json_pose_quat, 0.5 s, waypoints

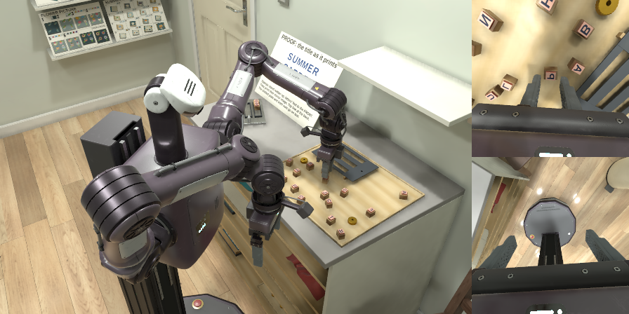R 306 -29 229, 0 0 -100, 0 -100 0, 110. L 340 480 55, 0 0 -100, 13 99 0, 30. Base. Camera 531 -653 1004, -34 71 -62, 92 39 -4
{"right": {"position": [0.306, -0.029, 0.229], "rotation": [0.001, 1.000, 0.000, -0.001], "gripper": 0.110}, "left": {"position": [0.340, 0.480, 0.055], "rotation": [0.002, 0.063, 0.998, 0.000], "gripper": 0.030}, "base": [0.000, 0.000, 0.000]}

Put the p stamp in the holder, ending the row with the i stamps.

{"right": {"position": [0.306, -0.030, 0.229], "rotation": [0.000, 1.000, 0.000, -0.001]}, "left": {"position": [0.341, 0.481, 0.031], "rotation": [0.003, 0.039, 0.999, 0.003]}}
